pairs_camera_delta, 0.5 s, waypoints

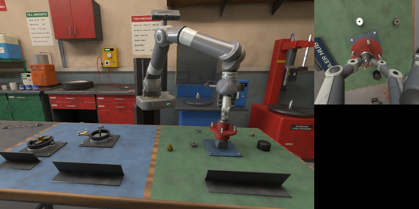R 322 51 695, 1 97 26, 42 -24 87, 20, tips 0 -23 176, 30 124 158, 0 20 178, -30 124 158. Base. Camera 1261, -1 -96 -26

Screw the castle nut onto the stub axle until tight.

position x=+0 y=+0 z=+0 rotation rx=+0.1 ry=+9.2 rz=+2.5 grip=-17 thumb thumb_x=+0 thumb_y=+29 thumb_z=-14 index index_x=+0 index_y=-15 index_z=+12 middle middle_x=+0 middle_y=-42 middle_z=-24 ring ring_x=+0 ring_y=-15 ring_z=+12 | base forward=+0 left=+0 turn_left=+0.0
